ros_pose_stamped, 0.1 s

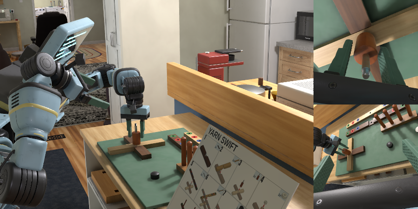R 397 -198 366, 60 63 -50, 48 -78 -41, 110. L 453 229 76, 0 0 -100, -98 19 0, 42. Base. Camera 664 -1414 682, -7 96 -28, 100 6 -3
right_pose: {position: {x: 0.3973, y: -0.1980, z: 0.3662}, orientation: {x: -0.854, y: -0.139, z: -0.399, w: 0.305}}
right_gripper: {position: 0.1100}
left_pose: {position: {x: 0.4531, y: 0.2287, z: 0.0763}, orientation: {x: 0.637, y: -0.771, z: -0.001, w: 0.001}}
left_gripper: {position: 0.0421}
base: {forward: 0.0000, left: 0.0000, turn_left: 0.000}

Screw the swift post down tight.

right_pose: {position: {x: 0.3973, y: -0.1980, z: 0.3661}, orientation: {x: -0.854, y: -0.139, z: -0.399, w: 0.305}}
left_pose: {position: {x: 0.4533, y: 0.2286, z: 0.0762}, orientation: {x: 0.813, y: -0.583, z: -0.001, w: 0.001}}
base: {forward: 0.0000, left: -0.0001, turn_left: 0.000}
